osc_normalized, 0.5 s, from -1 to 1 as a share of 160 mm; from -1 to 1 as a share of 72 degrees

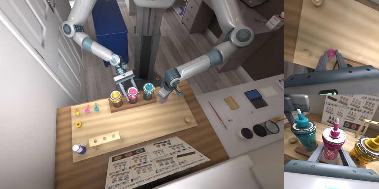R 557 -124 907, 74 41 -53, 48 -88 0, 64. L 562 84 879, 0 0 -100, 68 -73 0, 32. Base. Camera 961 -114 1656, -49 6 -87, 2 100 5

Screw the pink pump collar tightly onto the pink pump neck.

[0.000, 0.000, 0.000, 0.000, 0.000, 0.000, 0.16, 0.139, -0.219, 0.459, 0.000, -0.001, 0.687, 1.00, 0.000, 0.000, 0.000]
